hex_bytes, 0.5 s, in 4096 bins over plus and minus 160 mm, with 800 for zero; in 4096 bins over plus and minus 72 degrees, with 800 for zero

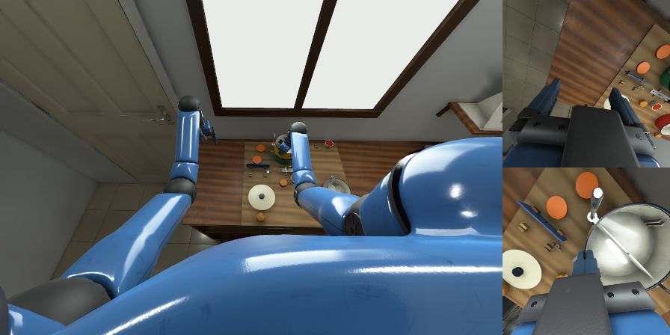R 173 799 553, -19 97 13, 60 1 80, 4. L -226 647 498, 0 100 0, 97 0 26, 94. Base. Camera 933, 0 87 49, 100 0 0

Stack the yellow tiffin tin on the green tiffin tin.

7E17FC899807802802C9F800800800800800800000800800800
